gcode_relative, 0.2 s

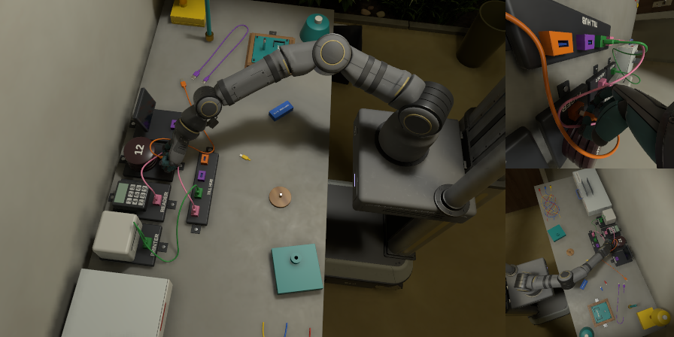R 699 128 40, 71 -7 -70, -6 99 -16, 1, tips 14 29 90, 17 48 92, 5 38 52. Base. Camera 437 622 1047, 2 -44 -90, -99 -12 4

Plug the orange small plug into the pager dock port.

G91 G1 X-1.3 Y1.2 Z1.0 A0.6 B-3.2 C0.1 S0.0
M100 (thumb) 1.5 0.8 -0.2
M100 (index) 0.3 -1.0 -0.7
